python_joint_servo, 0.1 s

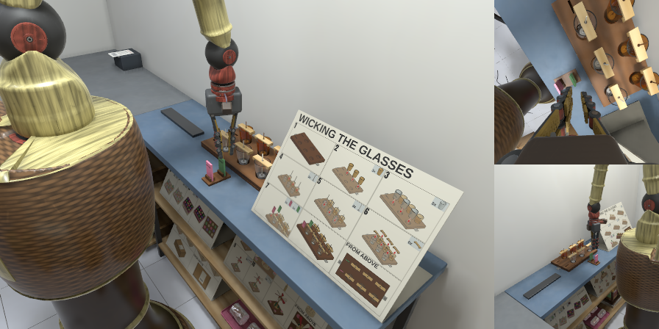R joints 23 12 49 106 -1 13 -71, 400 -157 117, 0 0 -100, 75 -66 0, 18. Torso joints 363. Camera -273 -730 666, 66 49 -57, 60 -80 1
arm.servo_j([0.401, 0.203, 0.851, 1.851, -0.015, 0.233, -1.231])
arm.gripper.move(0.018)
torso.move(0.363)

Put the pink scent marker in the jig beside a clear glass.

arm.servo_j([0.389, 0.194, 0.858, 1.869, -0.016, 0.216, -1.375])
